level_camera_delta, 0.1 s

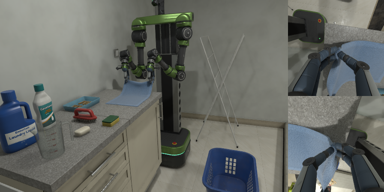R -180 391 1771, 5 100 3, 10 -3 99, 0, tips 0 -13 146, 12 5 147, -12 4 148. L 36 393 1676, 0 100 -2, -38 -2 -93, 0, tips 0 12 145, 12 -4 147, -12 -5 147. Camera 1372, -2 30 95, 100 7 0

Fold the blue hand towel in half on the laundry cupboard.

R492491484500499501501t500515494i500489494m500487494 L491490483500500500501t500487495i500511494m500511494
